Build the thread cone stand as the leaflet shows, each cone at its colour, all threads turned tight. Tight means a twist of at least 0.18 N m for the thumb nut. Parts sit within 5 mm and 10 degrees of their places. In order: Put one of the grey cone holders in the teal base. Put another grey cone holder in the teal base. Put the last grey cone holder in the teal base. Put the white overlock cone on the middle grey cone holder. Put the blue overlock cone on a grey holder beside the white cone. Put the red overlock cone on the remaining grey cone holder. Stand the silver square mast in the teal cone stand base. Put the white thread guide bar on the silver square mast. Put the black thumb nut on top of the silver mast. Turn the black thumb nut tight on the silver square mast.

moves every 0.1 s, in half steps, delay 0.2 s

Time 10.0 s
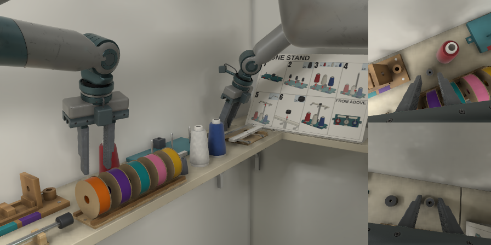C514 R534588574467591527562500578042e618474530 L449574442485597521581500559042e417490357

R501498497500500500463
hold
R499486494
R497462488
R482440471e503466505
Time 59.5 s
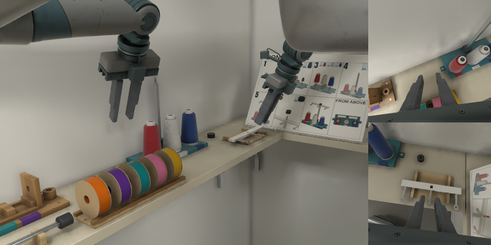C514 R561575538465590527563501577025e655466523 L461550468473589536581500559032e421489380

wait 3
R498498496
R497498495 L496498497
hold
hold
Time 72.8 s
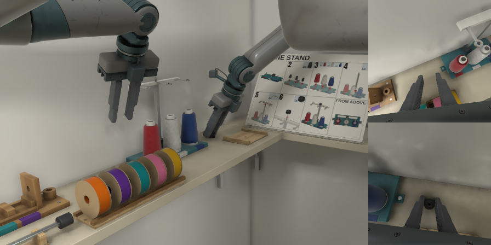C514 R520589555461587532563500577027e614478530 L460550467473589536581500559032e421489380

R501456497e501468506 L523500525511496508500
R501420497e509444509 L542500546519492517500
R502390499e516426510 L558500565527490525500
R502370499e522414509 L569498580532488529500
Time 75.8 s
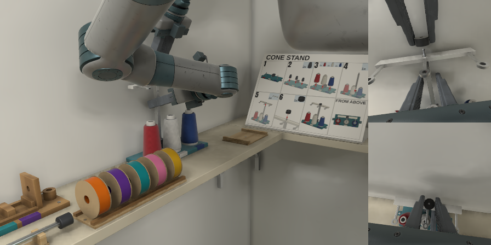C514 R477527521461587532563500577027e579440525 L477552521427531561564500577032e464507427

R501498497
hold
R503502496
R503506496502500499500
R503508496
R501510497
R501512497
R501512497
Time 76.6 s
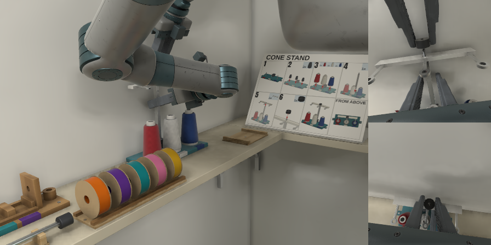C514 R477528521461586532563500577027e579440525 L477552521427531561564500577032e464507427

R501510497
hold
L501498497
hold
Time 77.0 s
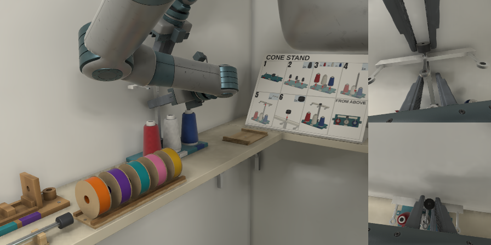C514 R477530521461586532563500577027e578442525 L477552521427531561564500577032e464507427

hold
R501504497 L501498497500500500468
R501508497
R501512497
R500510496500500500510
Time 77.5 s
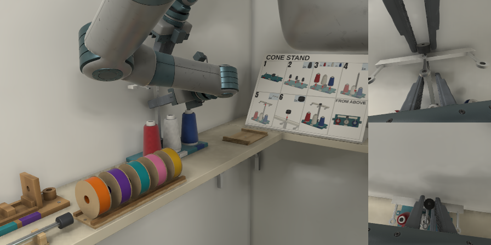C514 R477531521461586532563500577027e578442525 L477552521427531561564500577015e464507427

R500506496500500500504
L499498498
hold
R503498496
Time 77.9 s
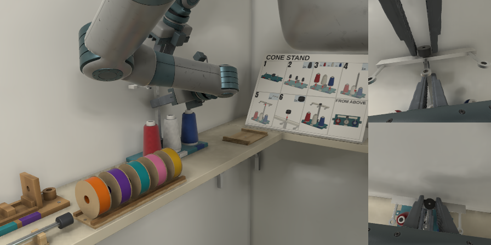C514 R477533520461586532563500577031e578444525 L477552521427531560564500577011e464507427

R518500491 L500498496
R532500487e518494505 L502498495
R517500499
R491498513
R474498510
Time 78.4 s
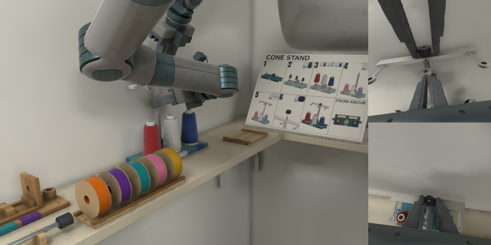C514 R480533519461586532563500577031e579443526 L477552521427531561564500577011e464507427

R470498497
R493498477
R519498465
R534498475
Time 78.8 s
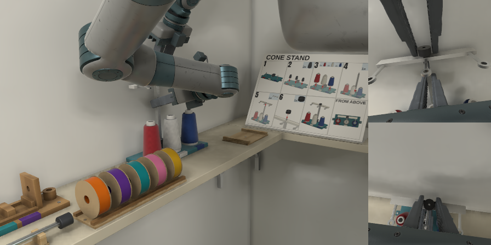C514 R477533521462587532563500577031e578443525 L477552521427531560564500577011e464507427

R532498493
R507498519e508500503 L503498501
R480498532e489498496
R466498521
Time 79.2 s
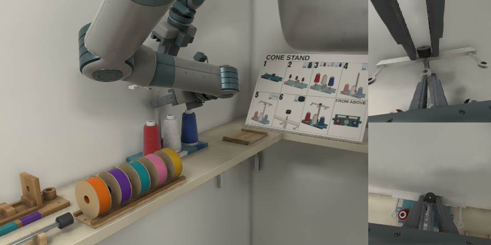C514 R481533518461586532563500577031e579443526 L477552521426531560564500577011e464507427

R469498499
R494496474
R520496464
R534498475
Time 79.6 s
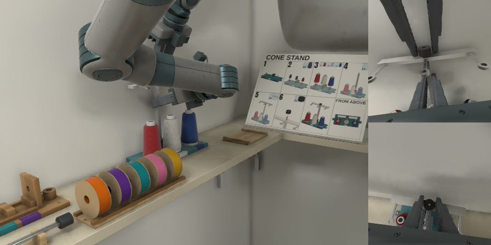C514 R477533521462587532563500577031e578443525 L477552521427531560564500577011e464507427

R531498494
R507498519
R480498532
R467498518e474504492
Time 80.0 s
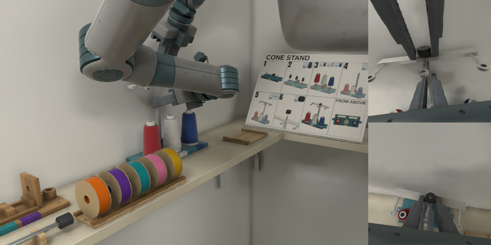C514 R481533518461586532563500577031e579443526 L477552521426531560563500577011e464507427

R468498498e468498489
R494498474
R520498464
R534496475
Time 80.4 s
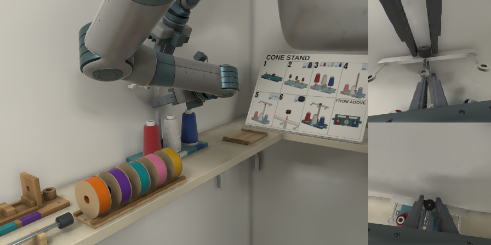C514 R477533521462587532563500577031e578443525 L477552521427531560564500577011e465507427

R531498494
R507496519
R480498532
R467498520
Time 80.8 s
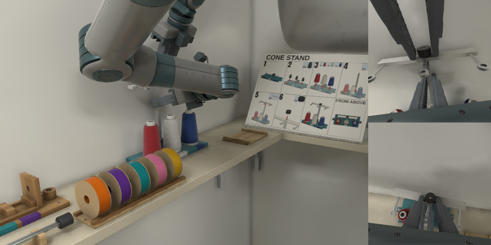C514 R481533518461586532563499577031e579443526 L477552521426531560563500577011e464507427

R468498498
R494498474e481496493
R520498464
R534498475
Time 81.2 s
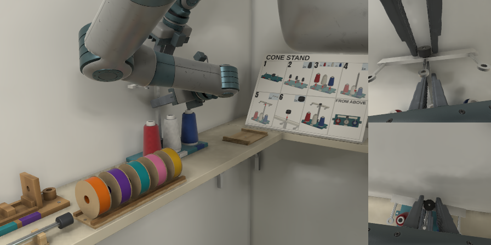C514 R476533520462587532564499577031e577443525 L477552521427531560563500577011e464507427

R532498493
R507498519
R480498532
R465498519
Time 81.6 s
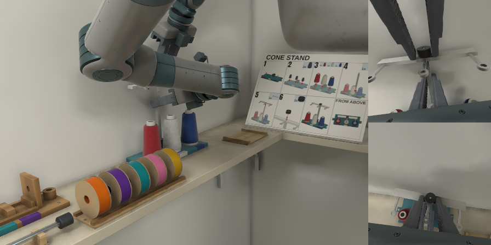C514 R481533518461586532563499577031e579442526 L477552521426531560563500577011e465507427

R468498498
R494498474
R520498464e500498500
R534498475e515494504
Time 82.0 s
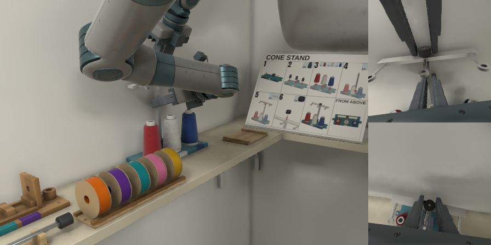C514 R476533521462587532563500577031e578443525 L477552521427531560564500577011e464507427

R532498493
R507498519
R482498531
R467498518
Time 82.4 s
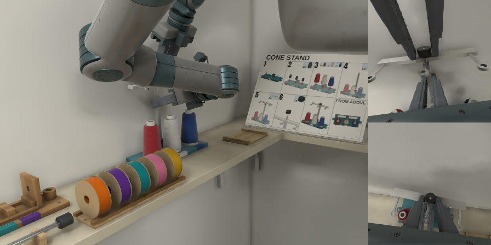C514 R481533518461586532563500577031e580442526 L477552521427531560564500577011e464507427

R470498497
R494498474
R520496464
R534498475
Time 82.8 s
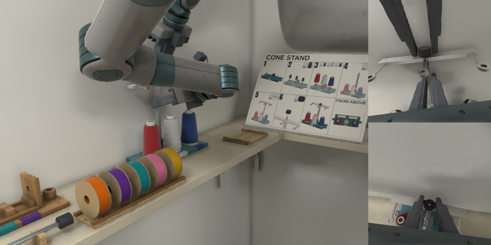C514 R477533521462587532563500577031e578443525 L477552521427531560564500577011e464507427

R531498494e521498508
R507498519e508498503
R480498532e489498496
R467498518
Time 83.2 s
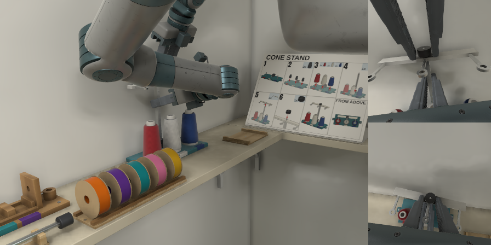C514 R481533518461586532563499577031e579443526 L477552521426531560563500577011e464507427

R468498498
R494498474
R520498464
R534498475
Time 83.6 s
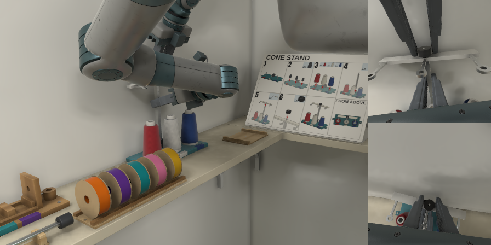C514 R477533521462587532563500577031e577442525 L477552521427531560564500577011e464507427

R532498493
R506498517
R482498531
R467498518e474504492
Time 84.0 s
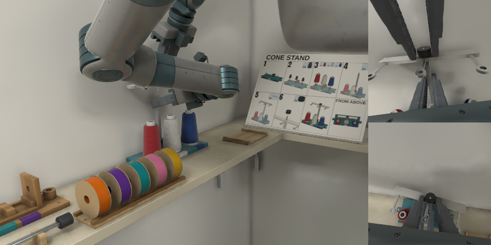C514 R481533518461586532563499577031e579443526 L477552521426531560563500577011e464507427

R469498499e468498489
R494498474
R520496464
R534496475
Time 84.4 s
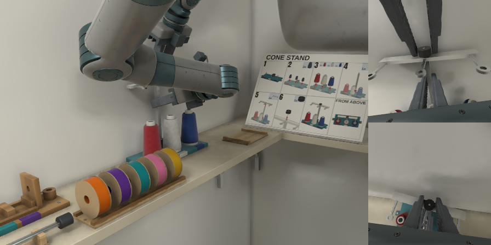C514 R477533520462587532564500577031e577442525 L477552521427531560563500577011e464507427

R531498494
R507498519
R480498532
R467498518
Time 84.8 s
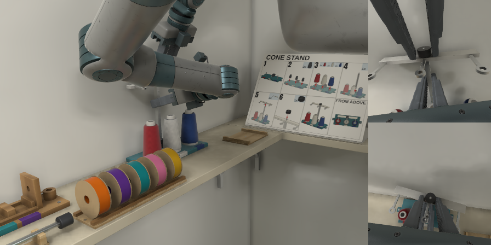C514 R481533518461586532563500577031e579442526 L477552521426531560563500577011e464507427

R468498498
R494498474e481496493
R519498462
R530498470
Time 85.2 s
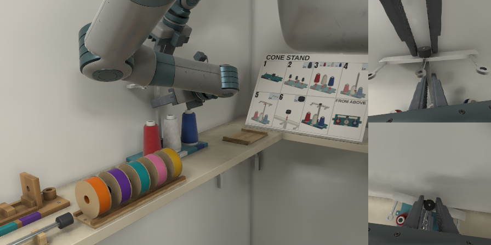C514 R477533521462587532563500577031e578443525 L477552521427531560564500577011e464507427

R527498483
R517498494
R508498498
hold
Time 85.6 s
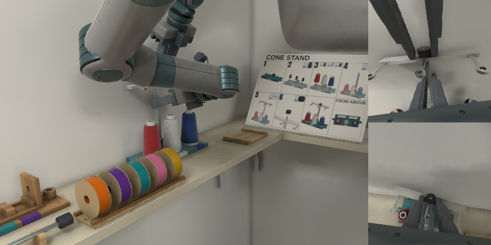C514 R480533517461586532563499577031e578442525 L477552520426531560563500577011e464507427

hold
hold
R504498505
R505498511
R491498524
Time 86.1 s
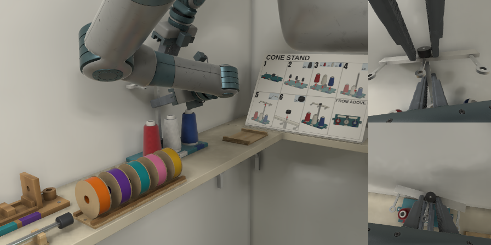C514 R481533517461587532563500577031e579442526 L477552521427531560564500577011e465507427

R474498530
R465498519500502500500
R471498499 L499498494
R495496476
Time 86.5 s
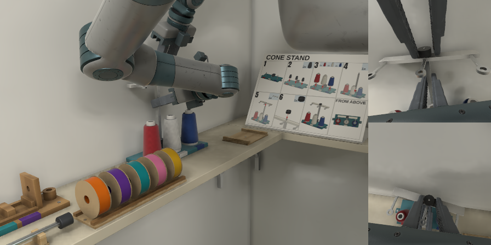C514 R478533521461587531563500577031e579443526 L477552521427531561564501577011e465507427

R519496465500500500500e500498500
R533496476e515492504
R531498494
R507498519
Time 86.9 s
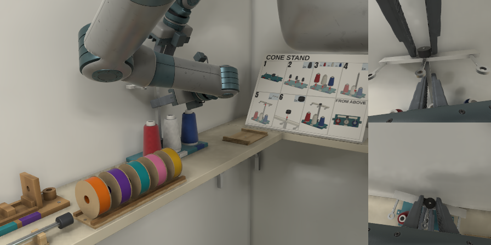C514 R478533519462587532564500577031e578443525 L477552520427531561563499577011e464507427

R482498531
R467498520
R471500499
R493498477
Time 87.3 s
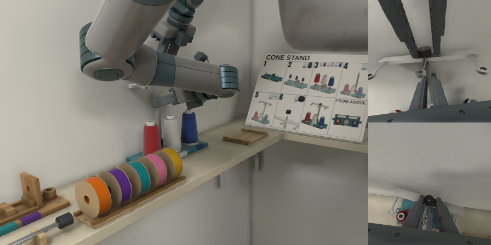C514 R479533520461587531563501577032e580442526 L477552521427531560564501577011e465507427

R519498465
R533496476
R531496496e520494506
R507498519
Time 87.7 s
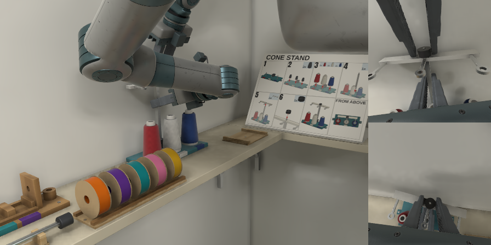C514 R479533518462587532564500577031e578443525 L477552520426530561563499577011e464507427

R482498531
R467500518
R471500499
R493498477
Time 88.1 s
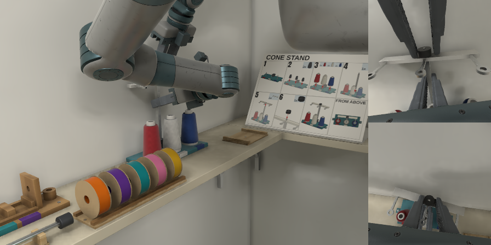C514 R479533520461587531563501577031e580442526 L477552521427531560564501577011e465507427

R519496465
R533496476
R531496496
R507498519e508500503
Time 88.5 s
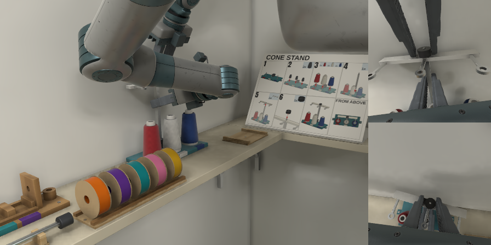C514 R478533519462587532564500577031e577442525 L477552520427531561563499577011e464507427

R482498531e489498496
R467498520e474504492
R471498499e469506490
R495498476e484502494
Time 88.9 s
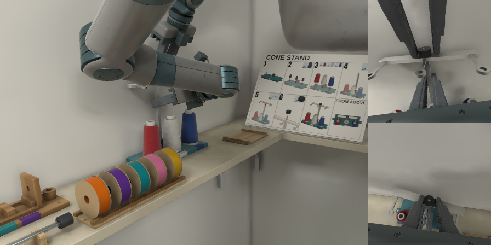C514 R479533520461587531563501577031e580442526 L477552521427531560564501577011e465507427

R520498464
R533498476
R531498496
R507498519
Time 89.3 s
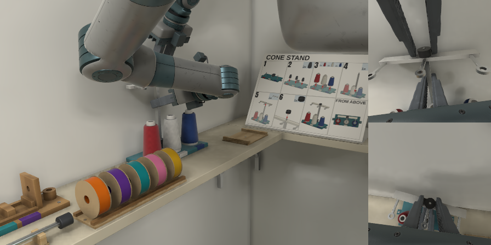C514 R478533518462587532564500577031e577442525 L477552520426531561563499577011e464507427

R482498531
R467500520
R469500499
R493498477e481496493
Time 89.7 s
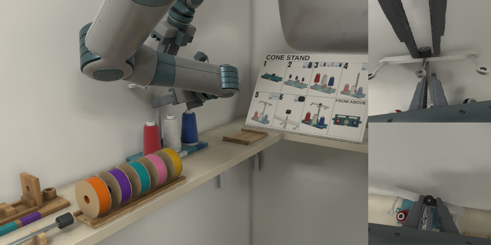C514 R479533520461587531563501577031e580442526 L477552521427531560564501577011e464507427

R519496465
R534496475
R531496496
R507498519
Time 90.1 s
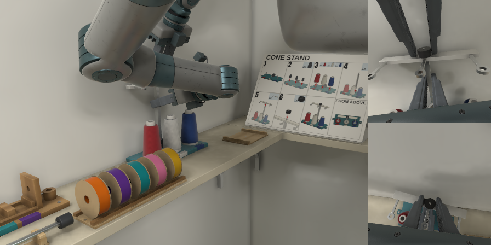C514 R478533519462587532564500577031e577442525 L477552520427531561563499577011e464507427

R482500531
R467500520
R471500499
R493498477
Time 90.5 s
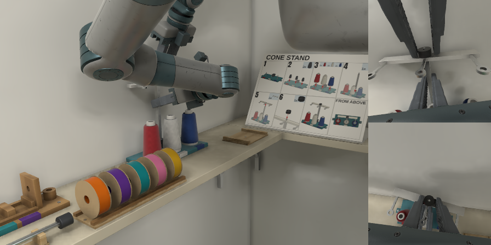C514 R479533520461587531563501577031e580442526 L477552521427531560564501577011e465507427

R519496465e500498500
R533496476e515492504
R531496496e520494506
R507498519
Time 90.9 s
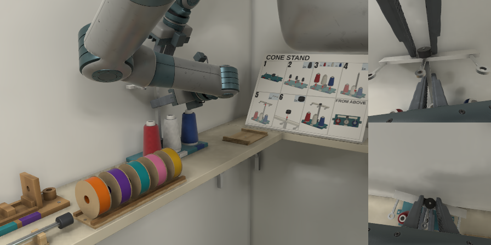C514 R478533519462587532564500577031e577442525 L477552520426531560563499577011e464507427

R482500531
R467500520
R471500499
R495498476
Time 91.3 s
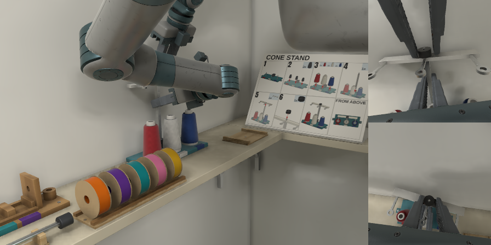C514 R479533520461587531563501577031e580441526 L477552521427531560564501577011e465507427

R520496464
R534496475
R531496496e520494506
R507498519
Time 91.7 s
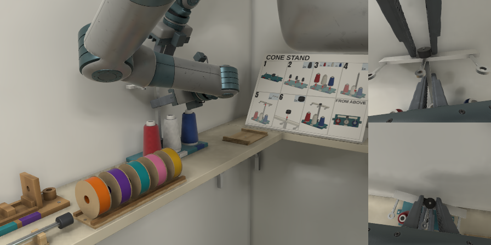C514 R478533518462587532564500577031e577442525 L477552520427531561563499577011e464507427

R480498532
R467498520
R469498499
R495498476
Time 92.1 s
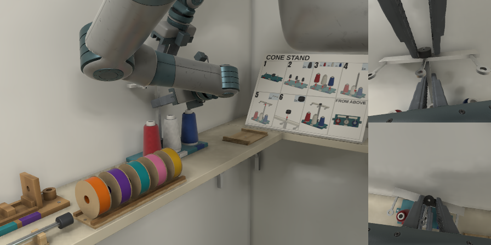C514 R479533520461587531563501577031e580441526 L477552521427531560564501577011e465507427

R518498463
R530498470
R526498485
hold
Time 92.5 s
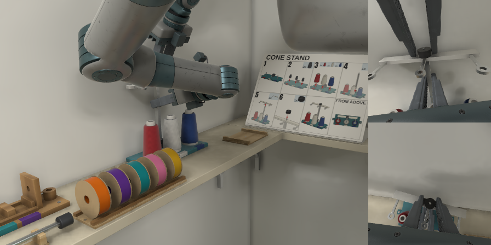C514 R478533518462587532564500577031e577442525 L477552520427531561563499577011e464507427

hold
hold
R501498497
hold
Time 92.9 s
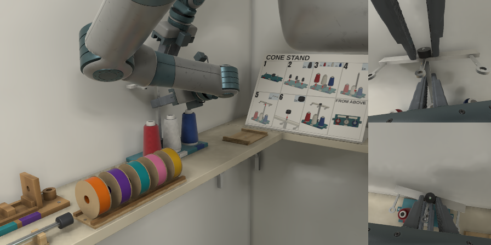C514 R481533518462587531564500577031e579442526 L477552521427531560563500577011e465507427

hold
R517496481e502492499
R532494465
R540498454
R539506457
R527514469
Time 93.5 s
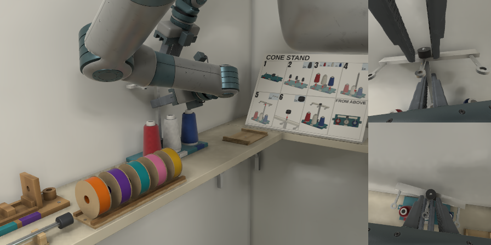C514 R483532515462587531564500577031e580441526 L477552521427531560564500577011e464507427

R516518483
R510514498
R511508508
R512502512
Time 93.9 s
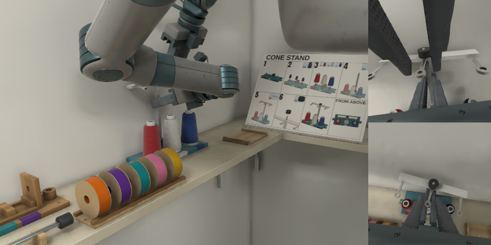C514 R488535511462587531564500577031e582442526 L477552521427531560564500577011e464507427

R512498512
hold
R503496501
R495488498
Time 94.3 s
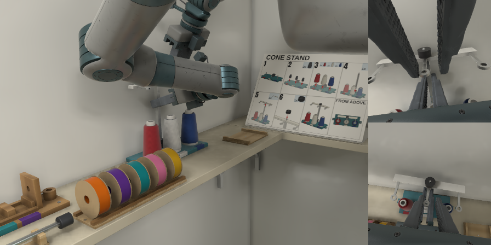C514 R489536513462587531564500577031e584443527 L477552521427531560564500577011e464507427

R486478498
R471476505
R462482514e473486491
R457492521
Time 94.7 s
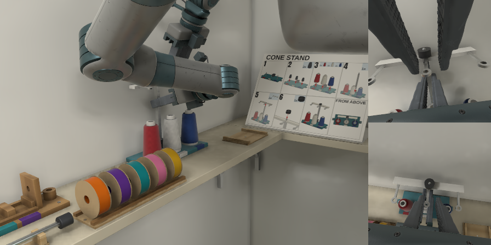C514 R488534513462587531564500577031e584442527 L477552521427531560564500577011e464507427

R460498523
R471500518
R485500510
hold
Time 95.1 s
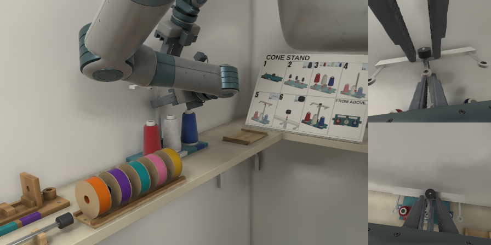C514 R482533517462587531564500577031e580441526 L477552521427531560564500577011e465507427

hold
hold
R504498503503500501500
R504500509
R490500520
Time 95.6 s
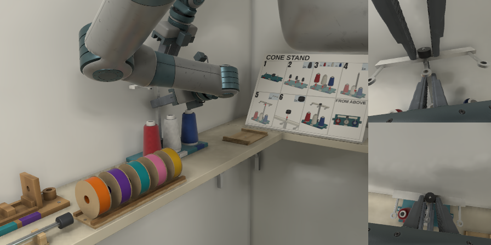C514 R481533518462587531564500577031e579441525 L477552521427531560564500577011e465507427

R474498528
R465498519
R469498499
R493498477
